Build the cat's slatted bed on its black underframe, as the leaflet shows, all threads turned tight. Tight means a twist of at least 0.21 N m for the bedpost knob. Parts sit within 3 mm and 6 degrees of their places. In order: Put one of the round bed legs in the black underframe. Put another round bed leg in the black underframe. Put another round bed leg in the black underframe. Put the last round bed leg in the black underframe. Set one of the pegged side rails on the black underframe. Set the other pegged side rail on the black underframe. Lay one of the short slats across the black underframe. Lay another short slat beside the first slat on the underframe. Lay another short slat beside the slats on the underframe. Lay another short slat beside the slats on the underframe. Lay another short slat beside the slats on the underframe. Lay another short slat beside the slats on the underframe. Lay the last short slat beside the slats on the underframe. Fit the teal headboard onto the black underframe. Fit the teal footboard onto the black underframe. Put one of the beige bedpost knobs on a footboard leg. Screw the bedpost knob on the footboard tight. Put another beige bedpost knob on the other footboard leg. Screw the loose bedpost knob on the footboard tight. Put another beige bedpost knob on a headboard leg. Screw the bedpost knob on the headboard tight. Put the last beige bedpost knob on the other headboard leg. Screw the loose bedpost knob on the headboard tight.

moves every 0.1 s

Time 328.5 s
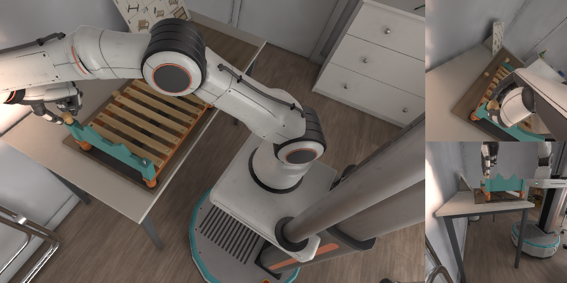C558 R399657368500600500551500586024t521543676i534587678m509588678r486558582l470558574e490570334

R502498502499525499500t500500501i500501500m500499500r500499502l500500502
R502498501t500499500m500501500
R501498501500495500500t501499500i500502500m500502500
R501498500500481500500t501499499i500502500m500503499
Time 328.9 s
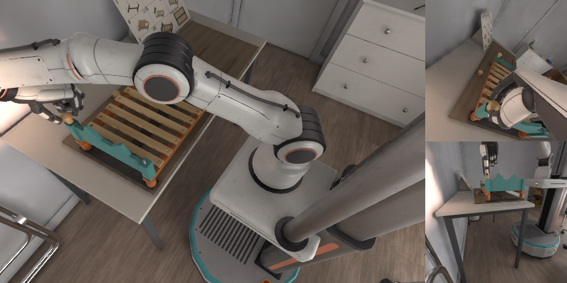C558 R399657368500600500557500582028t521540677i534589678m509590678r486557584l469558576e486578335

R502498499500470500500t501498500i500503500m500503500
R502499499500463500500t500497500i500504500m500503500
R502499499500459501500t500497500
R502498499500457501500t500499500i500502500m500502500r500499503l501499503
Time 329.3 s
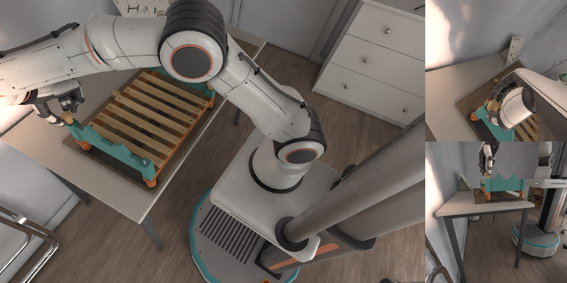C558 R399657368501600500505500600035t521537677i534593678m509593678r486557584l469558576e498561334

R502498499500455501500t500501500i500501500m500501500l501497504
R502498500500455501500t500505500i500497500m500496500r499500509l501498508
R502498500500454501500t500506500i500495500m500495500l500499506
R503498499500456502500t500506500m500495500
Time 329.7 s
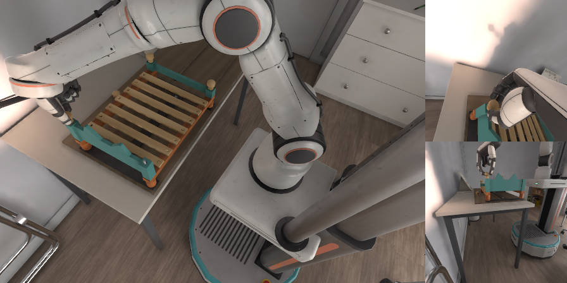C558 R399657368502600500441501581028t521541677i534590678m509590678r486557593l470555584e513548336

R503498500500465502500t500500499i500495500m500495500
R502498501499478502500t500499500i500498500m500499500
R501498500499496501500t500506499i499497499m500498499r500500499l501500499
R501498500499513501500t501512498i499496499m500497498r500500496l501500496
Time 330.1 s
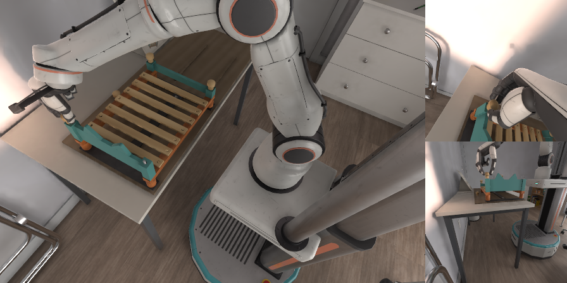C558 R399657368501600500425501566025t521543677i534589678m509589678r486557593l470555584e519545339

R501499500500530501500t501516496i499494498m500494497
R501498501500541500500t502514496m500493497r500500496l501501496
R500498501500545499500t502514496i499493498m500492497r500501496l501501496
R500498501501546499500r500501496
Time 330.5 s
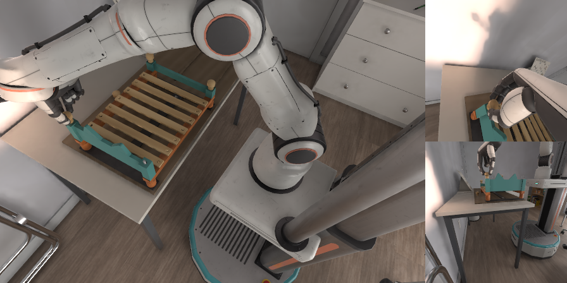C558 R399657368500600499475501597024t521544676i534588678m509589678r486557587l470557579e510550335

R501498501501545499500r500501496l500501497
R501498501500544499500r500501496l500501497
R501498502500542499500
R501498502500540499500r500501496l500501497
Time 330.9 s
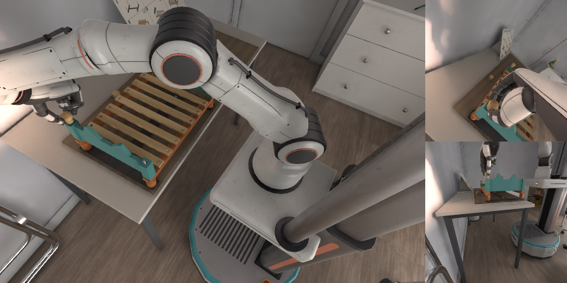C558 R399657368500600500538500593024t521543677i534588678m509588678r486558583l470558575e494565334

R501498502500534499500t501508498i499497499m500497499r500500499l500500499
R502498502500525499500t500501500i500501500m500501500r500500502l500500501
R502498501500516500500t500499500
R502498501500507500500t501499500i500502500m500502500
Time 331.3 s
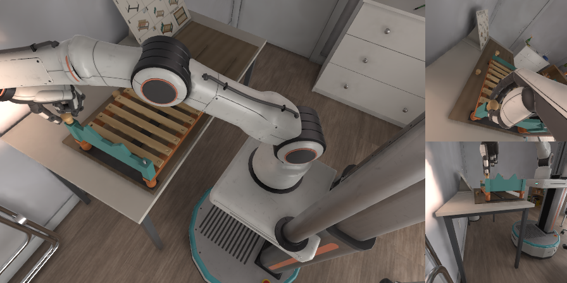C558 R399657368500600500566500575027t520541677i534589678m509590678r486558584l469558576e484580336

R502499501t501498500i500502500m500502500
Rt501498500i500503500m500503500
Rt501497500i500503500m500503500
R501499500499499500500t500498500
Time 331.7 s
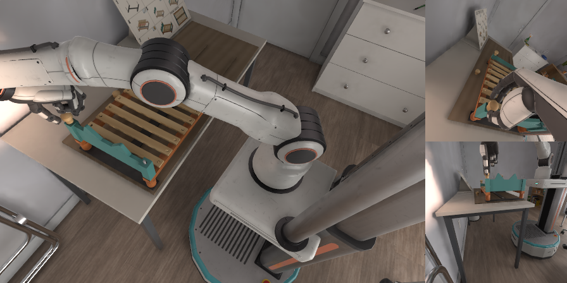C558 R399657368500600500566500575034t521538677i534592678m509593678r486558584l469558576e484581336

R501499500499493500500t500500499i500502500r500499503l500500502
R502499500500485500500t500501500r500501505l500499502
R502498500501474501500r500500505l501497505
R502498499500466501500r500501505l501497505
